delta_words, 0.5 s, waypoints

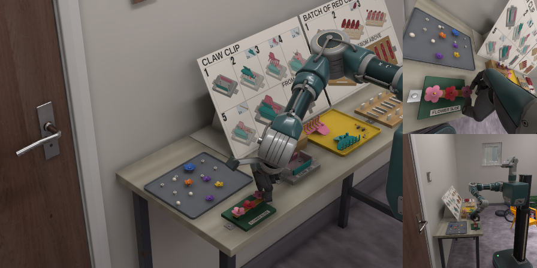R 134 1020 1330, 10 99 -3, -21 5 98, 11, tips 17 28 107, 18 63 108, 7 43 70, -10 41 63, -21 39 57. Camera 1056, -1 53 85, 100 2 0

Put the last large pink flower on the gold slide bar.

R left 1 down 10 close 2t500501499i500499500m500500500r500500500l500500500
